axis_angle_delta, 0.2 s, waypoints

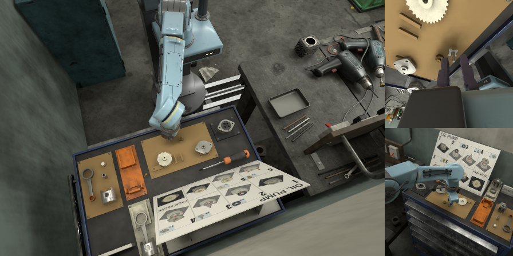R 655 -234 52, 0 0 -100, -72 -69 0, 20. Base. Camera 988 -299 874, -37 17 -91, 35 94 3

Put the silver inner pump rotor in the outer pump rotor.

position: -0.3 -0.3 -1.4; rotation: -0.05 0.01 1.00 0.6
base: 0.0 0.0 0.0
